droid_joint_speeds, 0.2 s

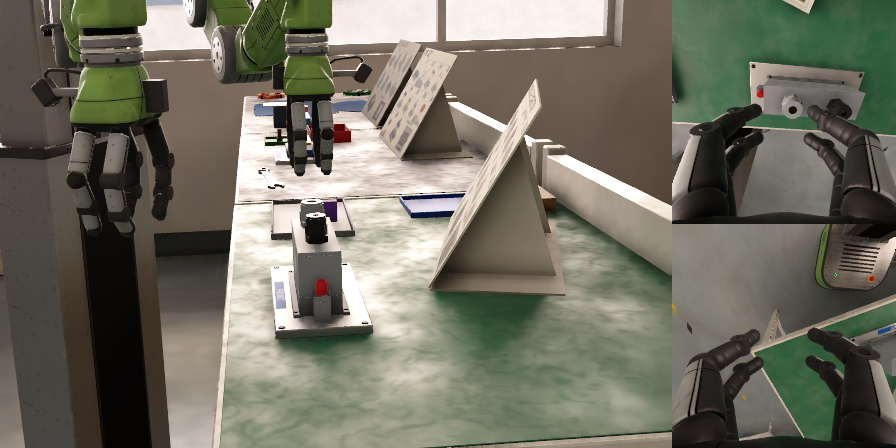R joints 49 -37 96 51 123 144 -23, 316 -469 208, 0 1 -100, -11 99 1, 52, tips 18 -34 147, 18 34 146, -18 34 147, -18 -33 146. L joints -44 -24 70 73 74 -162 -122, 339 -60 190, 0 -2 -100, 50 -86 2, 50, tips 19 33 147, 18 -33 147, -18 -33 146, -18 33 146. Torso joints 787. Base. Camera 843 -1201 412, -37 90 -24, 93 37 -3

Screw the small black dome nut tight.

[0.00, 0.00, 0.00, 0.00, 0.00, 0.00, 0.00, 0.59, 0.000, 0.000, 0.000, 0.000, 0.000, 0.000, 0.000, 0.000, 0.000, 0.000, 0.000, 0.000, 0.06, -0.33, 0.24, 0.11, 0.05, -0.12, 0.02, 0.60, 0.000, 0.000, 0.000, 0.000, 0.000, 0.000, 0.000, 0.000, 0.000, 0.000, 0.000, 0.000, 0.000, 0.000, 0.000, 0.00]
